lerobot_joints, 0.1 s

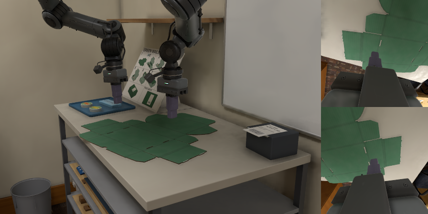R joints 34 41 -70 94 -69 -41 120, 354 -208 113, 0 0 -100, 14 -99 0, 0. L joints 32 30 -73 96 -67 -47 144, 314 85 111, 2 -10 -99, 14 -99 10, 0. Torso joints 707. Base. Camera -315 -1054 422, 57 78 -25, 80 -59 -1
{"right_j1.pos": 33.7, "right_j2.pos": 40.5, "right_j3.pos": -69.7, "right_j4.pos": 94.3, "right_j5.pos": -69.3, "right_j6.pos": -40.8, "right_j7.pos": 120.1, "right_grip.pos": 0, "left_j1.pos": 31.5, "left_j2.pos": 29.9, "left_j3.pos": -73.4, "left_j4.pos": 96.3, "left_j5.pos": -66.8, "left_j6.pos": -46.6, "left_j7.pos": 143.7, "left_grip.pos": 0, "t1.pos": 707.3, "forward.pos": 0.0, "left.pos": 0.0, "turn_left.pos": 0.0}

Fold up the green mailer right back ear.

{"right_j1.pos": 33.7, "right_j2.pos": 40.4, "right_j3.pos": -69.7, "right_j4.pos": 94.2, "right_j5.pos": -69.3, "right_j6.pos": -40.8, "right_j7.pos": 120.2, "right_grip.pos": 0, "left_j1.pos": 31.5, "left_j2.pos": 30.1, "left_j3.pos": -73.4, "left_j4.pos": 96.4, "left_j5.pos": -66.9, "left_j6.pos": -46.5, "left_j7.pos": 143.7, "left_grip.pos": 0, "t1.pos": 707.3, "forward.pos": 5.1, "left.pos": -32.6, "turn_left.pos": 0.6}
